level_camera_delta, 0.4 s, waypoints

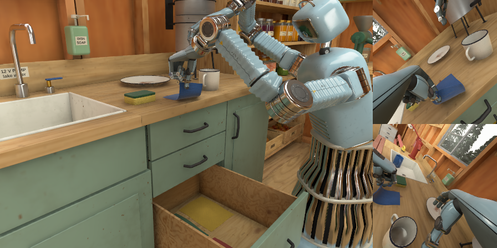R 88 40 1185, 0 100 0, -100 0 -3, 108, tips 16 23 126, 25 155 127, 7 155 127, -11 156 122, -28 156 103. L -10 171 937, 1 100 1, 66 0 -75, 0, tips 17 -75 127, 18 -93 127, 7 -70 77, -9 -63 65, -21 -61 56. Camera 1113, 0 32 95, 100 0 0

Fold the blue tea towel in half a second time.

R500500501500500500500 L463499540482499486500t499497499i500503499m500502497r499500500l501500501
